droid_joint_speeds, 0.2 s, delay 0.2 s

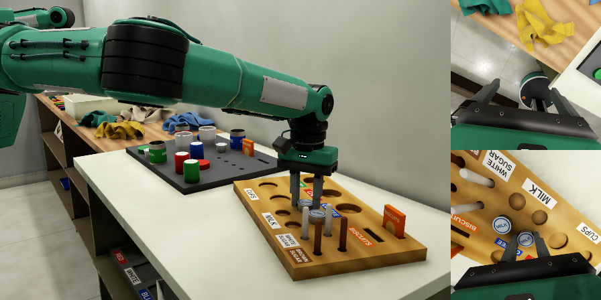R joints 74 94 -89 89 -89 75 -11, 424 -703 41, 0 0 -100, -10 100 0, 34. L joints 105 58 -92 113 102 -97 56, 517 287 241, 0 0 -100, 0 -100 0, 110. Torso joints 583. Base. Camera -272 -1045 378, 75 60 -28, 62 -79 -2

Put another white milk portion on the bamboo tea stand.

[0.00, 0.00, 0.00, -0.01, 0.01, 0.01, -0.01, 0.55, 0.00, 0.00, 0.00, 0.00, 0.00, 0.00, 0.00, 0.00, 0.000, 0.000, 0.000, 0.00]
